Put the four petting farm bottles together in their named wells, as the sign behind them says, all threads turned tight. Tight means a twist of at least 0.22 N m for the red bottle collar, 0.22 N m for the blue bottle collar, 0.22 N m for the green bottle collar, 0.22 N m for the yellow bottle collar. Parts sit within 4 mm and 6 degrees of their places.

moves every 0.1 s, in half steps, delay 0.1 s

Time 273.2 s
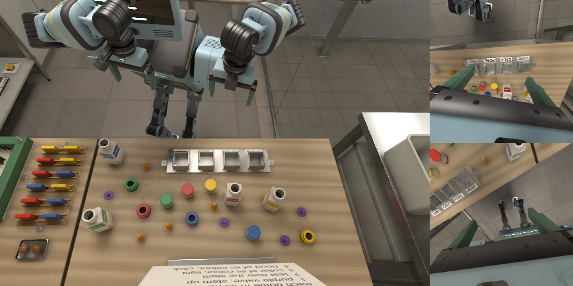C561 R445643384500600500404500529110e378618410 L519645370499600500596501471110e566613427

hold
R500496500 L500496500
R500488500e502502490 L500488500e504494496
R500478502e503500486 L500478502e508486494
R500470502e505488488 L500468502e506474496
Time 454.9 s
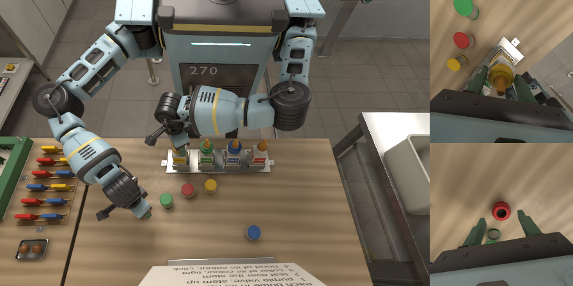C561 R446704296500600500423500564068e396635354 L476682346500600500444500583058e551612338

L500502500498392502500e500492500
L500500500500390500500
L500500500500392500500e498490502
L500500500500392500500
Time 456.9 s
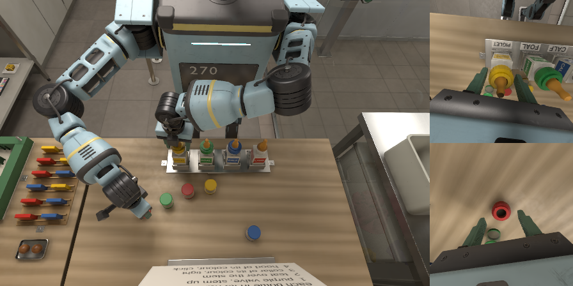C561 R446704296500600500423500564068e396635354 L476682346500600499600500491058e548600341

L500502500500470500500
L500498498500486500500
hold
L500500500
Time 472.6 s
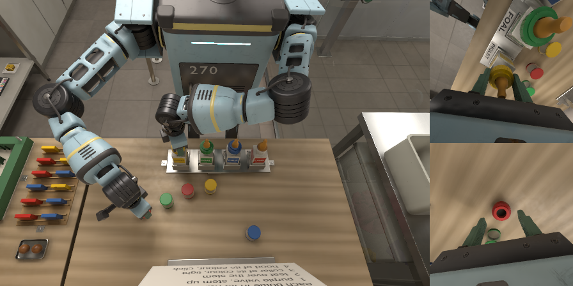C561 R446704296500600500423500564068e396635355 L476683346500600500524500403046e550606339

L500500500502600498500
L500502500502600498500e502508498
L502502502502600498500
L502502502502600498500
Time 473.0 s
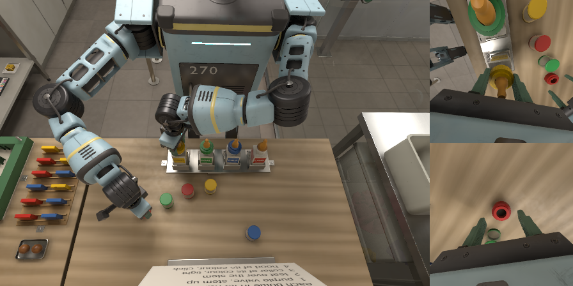C561 R446704297500600500423500564068e396635355 L475683346500600500451500413046e550609339

L500502502502602498500e502508498
L500502502502600498500
L500502502502600498500
L502502502502600498500e500506500
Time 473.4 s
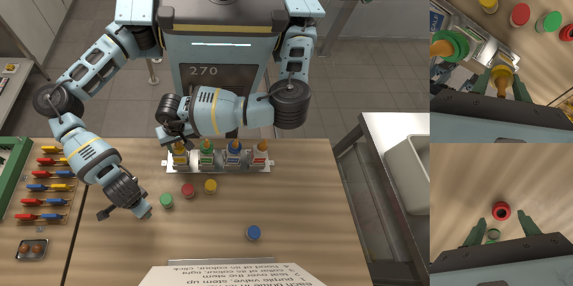C561 R446704297500600500423500564068e396636354 L475683346500600500404500471046e551611338

L502502502502602498500
L502502502502600498500
L502502502502600498500e498504500
L502502500502598498500
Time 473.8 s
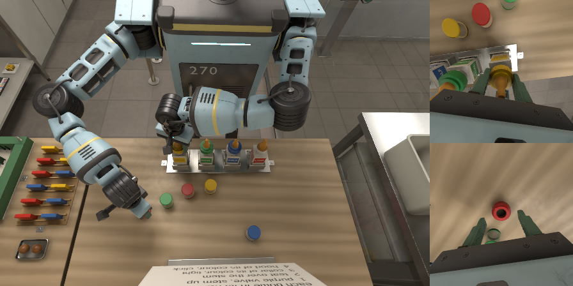C561 R446704297500600500423500564068e396635354 L475683346499600500411499545046e551613338

L502502500500586498500
L502500500500568498500
L502500502500546496500
L502500502500530498500
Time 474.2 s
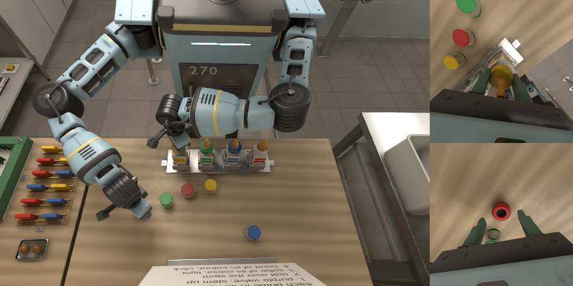C561 R446704297500600500423500564068e396636354 L476683346499600500449499586046e552614338

L500500502500520498500
hold
hold
L498500502498504500512
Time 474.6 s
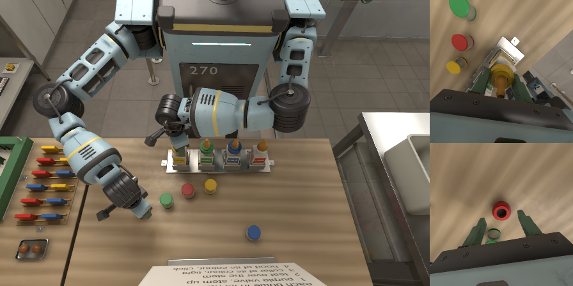C561 R447704296500600500423500564068e396635354 L476683346500600501457500590047e551614338

hold
L500500500
L500500498500502500500
hold
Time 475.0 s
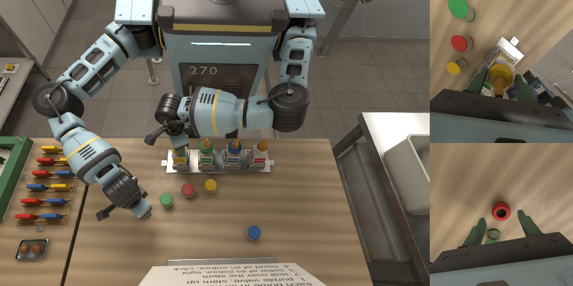C561 R446704297500600500423500564068e396635355 L476683346500600500458500591059e551614338

hold
hold
R500518500 L500480500500500500506
R500536500 L502458500e504470502
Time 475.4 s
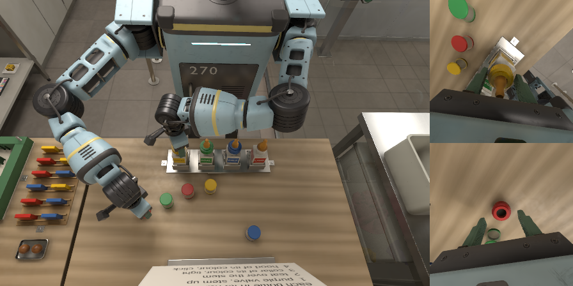C561 R446705296500600500423500564068e396635354 L476683346500600500458500591059e551614338

R500544500 L504436496500496500500e508458502
R500542500 L508420492500490500500e514454501
R502534502 L519414481500486500500e526456499
R500520498500498500470 L534414466500484500500e540456498
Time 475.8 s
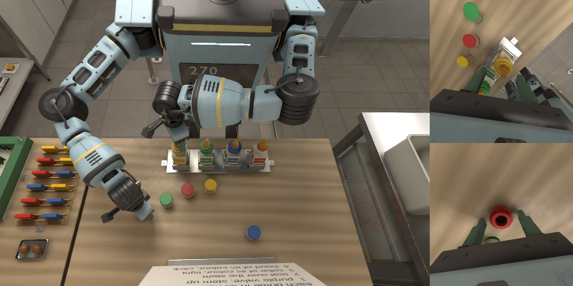C561 R446714297500600500423500564068e398639354 L477668344500600500454500589065e553606338

R500510500 L550426452500482500500e552464498
R500504500500500500500 L559444441500482500500e558474497
L565460433500484500500e562484497
L569472429500484500500e562492497
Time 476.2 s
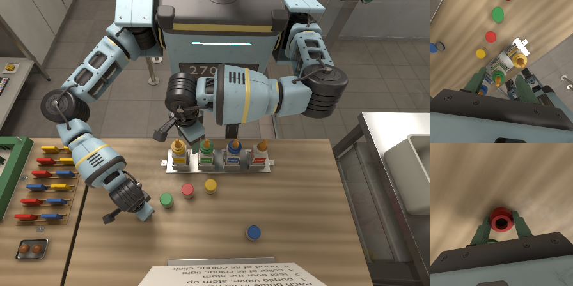C561 R446716296500600500423500564047e399640354 L488653333500600500443500582065e564598338

L571482427500482500500e560496497
R500498500 L573490427500482500500e556500499
R502482502500498500500 L573496427500482498500e550504500
R504458502500492500500 L573500427500482498500e546506502
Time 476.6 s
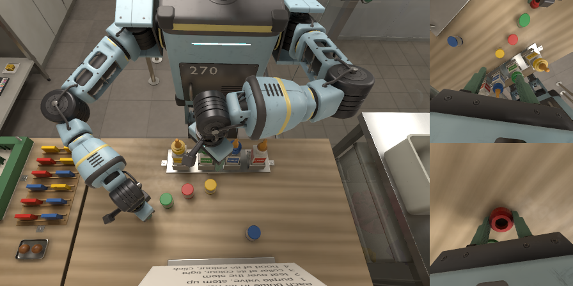C561 R446715297500600500423500564047e398641354 L504650317500600500432500573065e578597337

R510436504500482500500 L571504427500484500500e542508502
R520416507500474500500 L573500427500484500500
R537414516502470500500 L569504431500484500500
R551416522500468500500 L563508435500484500500
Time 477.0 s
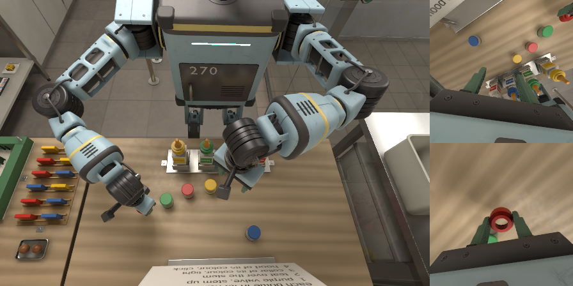C561 R450700298500600500414500551047e397635354 L520650301500600500423500564065e587599338

R565422529500466500500 L550514448500488500500
R574432533502466500500 L536522464498490498500
R582442536502466500500 L521524481498494498500
R586450538500466500500e539474470 L508520492
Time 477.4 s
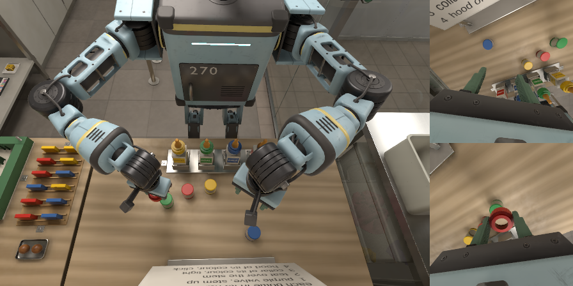C561 R464684305500600500404500528047e400628350 L530654291500600500418500557065e591602338

R588458540500466498500e547476470 L500512498
R590462540502466498500
R592468540500466500500
R594472542500466500500
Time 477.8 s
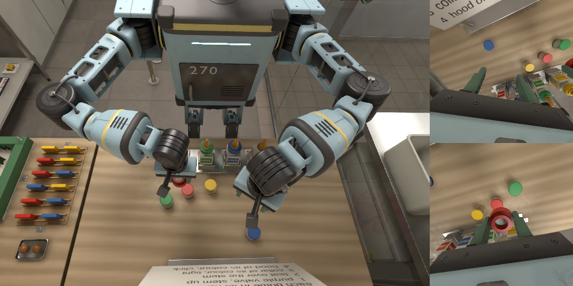C561 R484675314500600500400500502047e410623344 L531656290501600500418500557065e591603338

R594472542500466500500
R594470542500466500500
R592472542502468500500
R592472542502468498500
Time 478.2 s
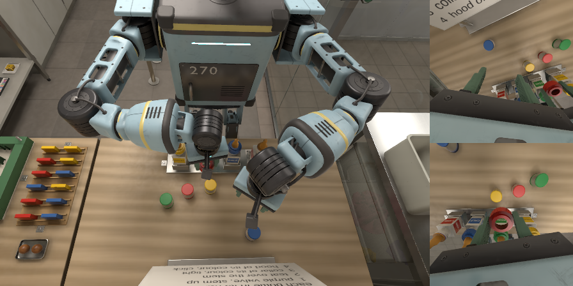C561 R504669324499600500403499476047e426621337 L531656290501600500418500557065e591603338

R594472542500466498500
R592472542500466500500
R592472542500466500500
R592474542500466498500
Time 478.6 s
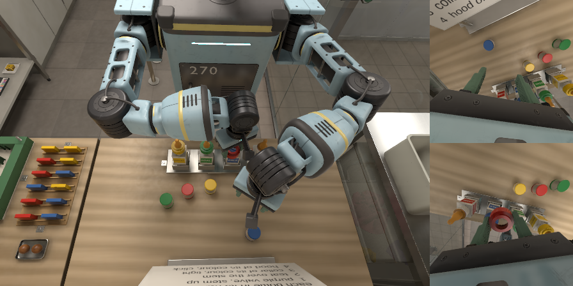C561 R525662333499600500413500452047e445617334 L531656290501600500418500557065e591603338

R592476542500468498500
R588480540500468500500
R576496535500472500500
R563512529500478498500
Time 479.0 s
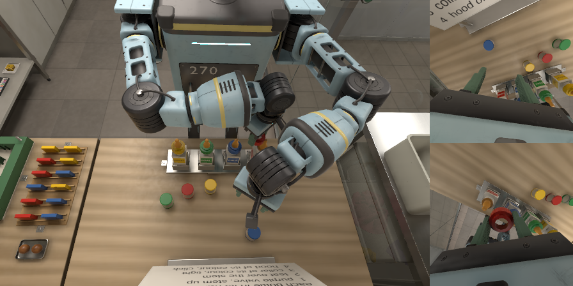C561 R544658343499600500427500431047e465613336 L531656290501600500418500557065e591603338

R539534516500484498500
R518548509500486500500
R506548502
R502540500
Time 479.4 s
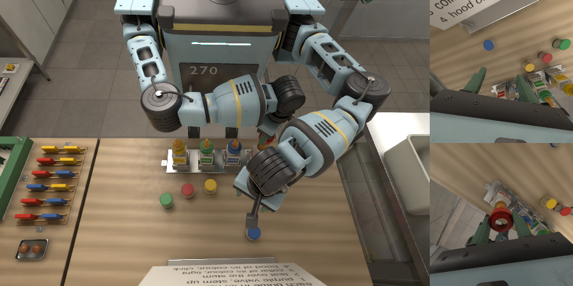C561 R552666346500600500436500423047e474616338 L530656290501600500418500557065e591604338

R500524500
R500510500
R498504500
hold
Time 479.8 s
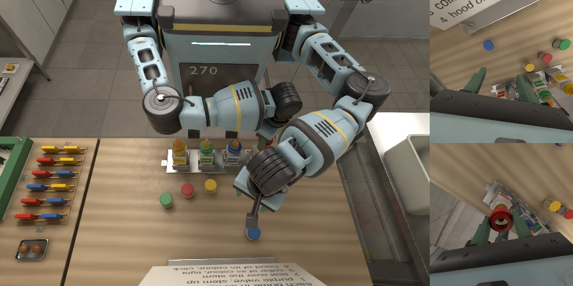C561 R552670346500600500436500423047e475619338 L531656290500600500418500557065e591603338

hold
hold
R500514500
R502528500
R502534500
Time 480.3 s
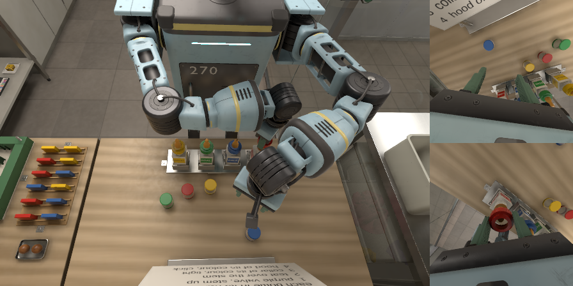C561 R552672346500600500436500423047e474620338 L531656290500600500418500557065e591603338

R500530500
R500526500
R500524500
R500520500
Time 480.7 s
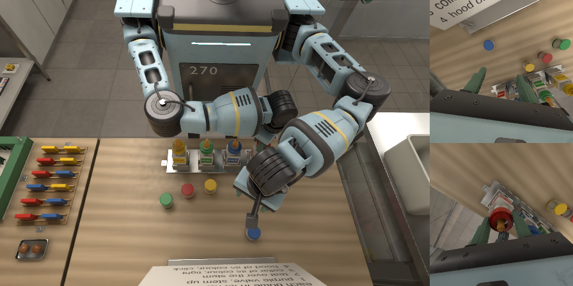C561 R552678346500600500436500423047e474624338 L531656290500600500418500557065e591603338

R500516500
R500508500
hold
hold
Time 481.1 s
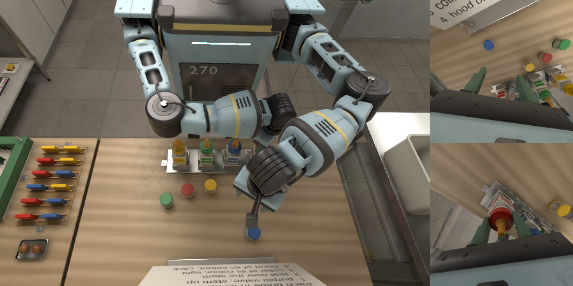C561 R552681346500600500436500423047e475625339 L531656290500600500418500557065e591603338

hold
R498508498500522500500
R498508498500546500500
R498508498500572500500
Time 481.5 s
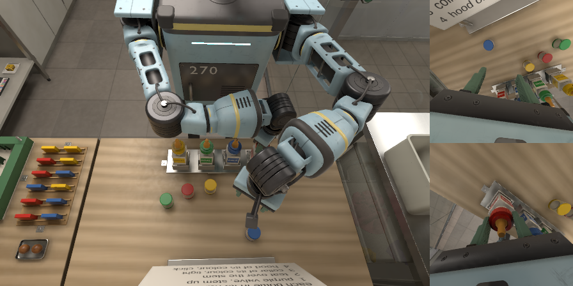C561 R552681346500600500431500428046e475625339 L531656290500600500418500557065e591604338

R498508498500592500500
R498508498500602500500
R498508498498602500500
R498508498498602500500
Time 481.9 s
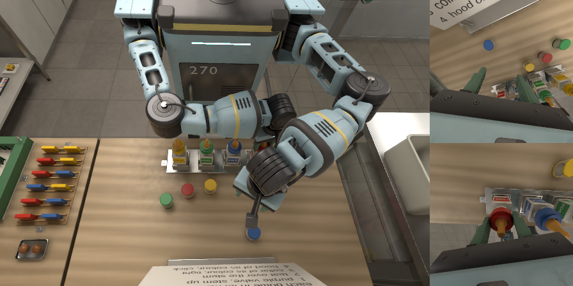C561 R552681346500600500402500482046e475626339 L530656290500600500418500557065e591604338

R498508500500602500500
R498508500500602498500
R500508500498602500500
R500508498498604500500
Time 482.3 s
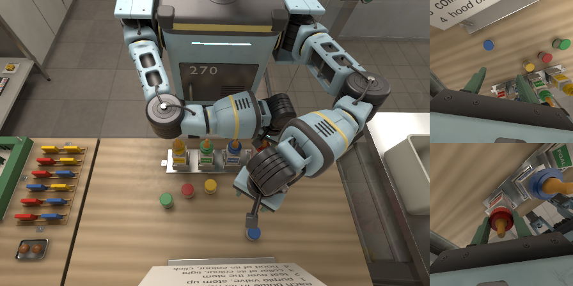C561 R552681346500600500417500555046e474627339 L530656290500600500418500557065e591603338

R500508498498604500500e498520502
R500508498498604498500
R500508498498602498500
R500508498498602500500
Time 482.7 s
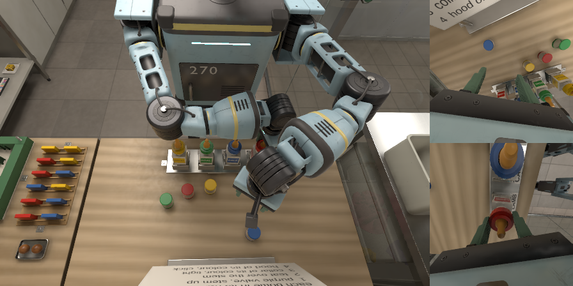C561 R552681346500600500479500598046e474630339 L530656290500600500418500557065e591604338

R500508498500602500500
R500508498500602500500
R500508498498602500500
R498508498498604500500
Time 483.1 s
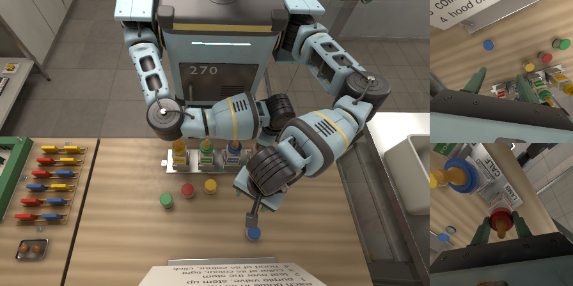C561 R552681346500600501552499585046e474632339 L530656290500600500418500557065e591603338

R498508498500604500500
R498508498500604502500
R498510498500604502500
R498508498500602500500e500502500
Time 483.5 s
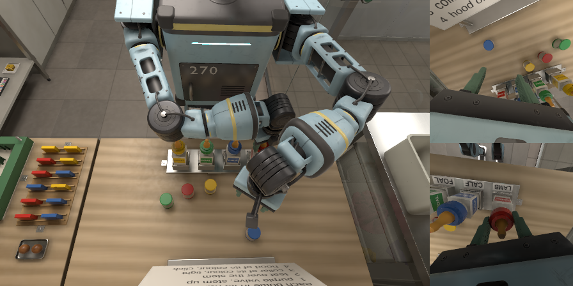C561 R552681346500600500597500524046e475634340 L531656290500600500418500557065e591604338

R498508498500602500500e500496498
R498508498500602500500
R498510498500600500500
R498510498500586500500
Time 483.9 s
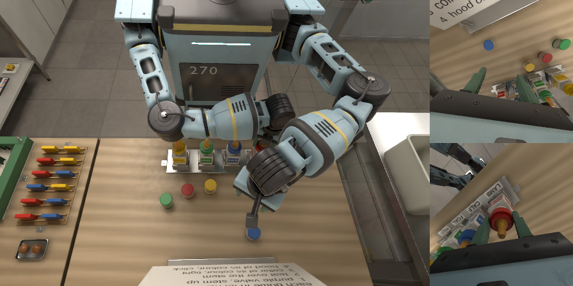C561 R552681346501600500587499451046e475635340 L531656290500600500418500557065e591604338

R498510498500570500500
R498508498500548500500
R498508498500528500500
R498508498500516500500
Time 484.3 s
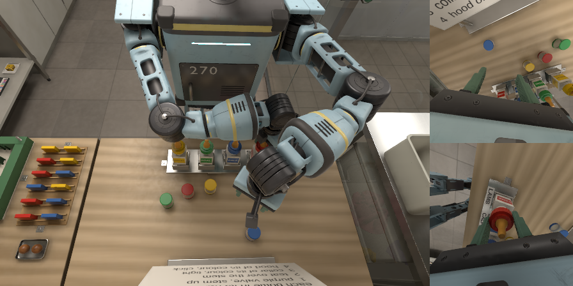C561 R552681346500600500551500414046e475637341 L531656290500600500418500557065e591604338

hold
hold
R498508498500500502511
hold
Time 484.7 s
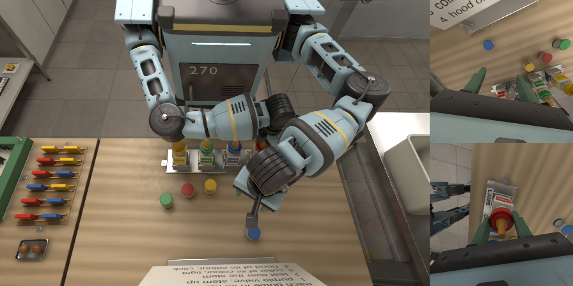C561 R552681346500600500545500411046e475637341 L531656290500600500418500557065e591604338

hold
hold
R500500500500496498500
R500500500500478498500
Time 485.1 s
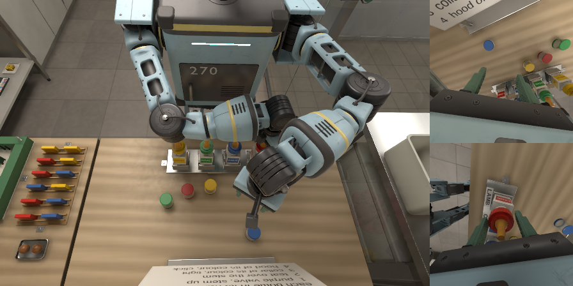C561 R552682346500600500545500411057e475638341 L531656290500600500418500557065e591603338

R500500500500456500500
R500500500500430502500
R500500500500408500500
R500500500500400500500
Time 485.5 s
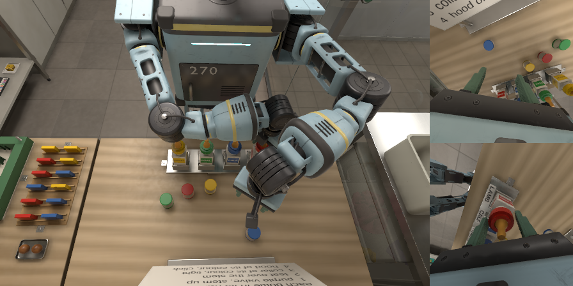C561 R552682346500600500571500430057e475636340 L531656290500600500418500557065e591603338

R500500500500398500500
R500500500502396500500
R500500500500398500500
R500500500500400500500
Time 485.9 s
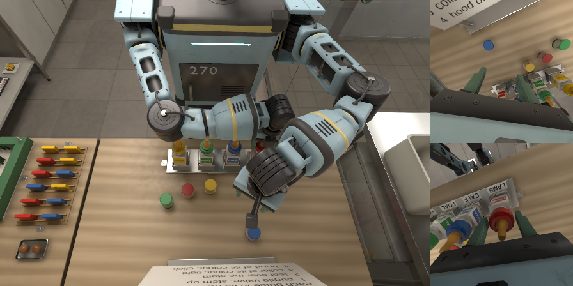C561 R552682346500600500600500500057e474633339 L531656290500600500418500557065e591603338

R500500500500398500500
R500500500500398500500
R500500500500398500500
R500502500500398500500e502498500
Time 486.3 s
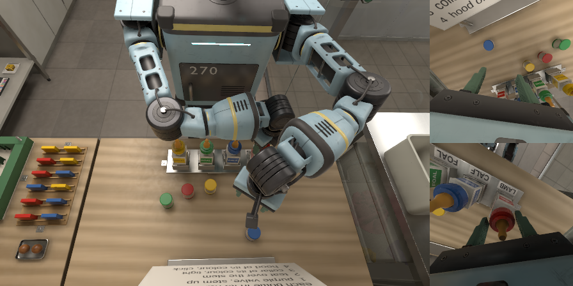C561 R552682346500600500571500570057e474630339 L531656290500600500418500557065e591603338

R500500500500398500500
R500500500500400500500
R500500500500398500500
R500500500500398502500
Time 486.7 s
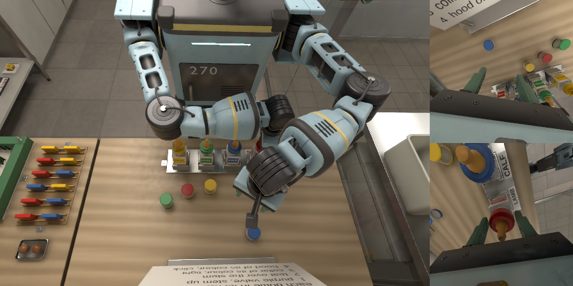C561 R552682346500600500502500600057e474628339 L531656290500600500418500557065e591603338

R500500500500400502500
R500500500500398500500
R500500500502398500500
R500500500502400500500
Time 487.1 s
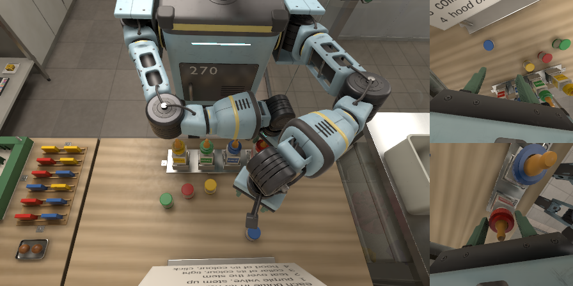C561 R552682346500600500431500573057e474626339 L531656290500600500418500557065e591603338

R500500500500398500500
R500500500500398500500
R500500500500402500500
R500500500500414500500
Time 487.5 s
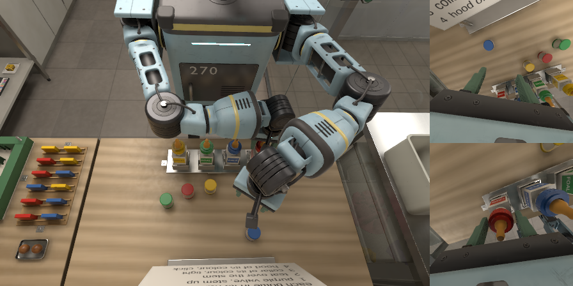C561 R552682346500600500400500504057e474625338 L531656290500600500418500557065e591603338

R500500500500432500500
R500500500500454500500
R500500500500472500500
hold
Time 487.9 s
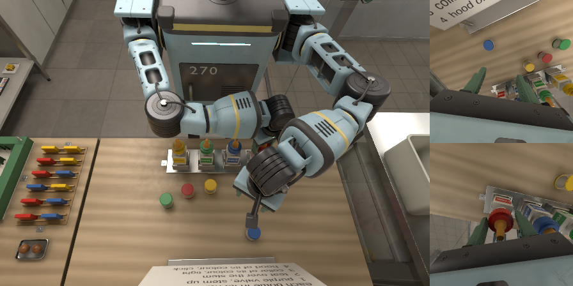C561 R552682346500600500411500454057e474624338 L531656290500600500418500557065e591604338

hold
R500500500500500500500
R500500500500500500481
hold
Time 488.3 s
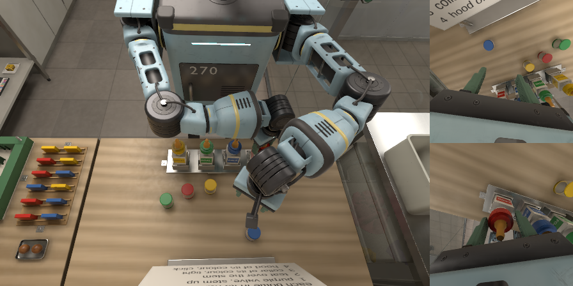C561 R552682346500600500414500449057e474624338 L531656290500600500418500557065e591604338

hold
hold
R500500500500512500500
R500500500500532500500e502510502
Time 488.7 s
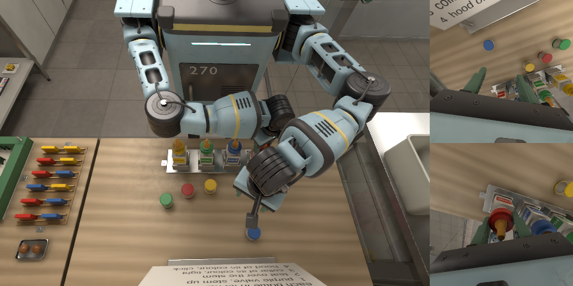C561 R552682346500600500413500450046e474624338 L531656290500600500418500557065e591604338

R500500500500558500500
R500502500500584500500
R500502500500598500500
R500502500500602500500
